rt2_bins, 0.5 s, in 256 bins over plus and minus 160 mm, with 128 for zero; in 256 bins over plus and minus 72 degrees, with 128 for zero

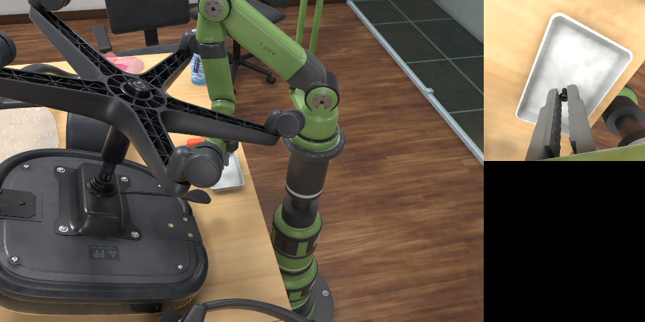R 233 -79 28, 1 0 -100, -76 -65 -1, 11. Camera 390 830 957, -16 -70 -70, -98 20 3

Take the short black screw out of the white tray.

0 150 137 197 123 117 132 255
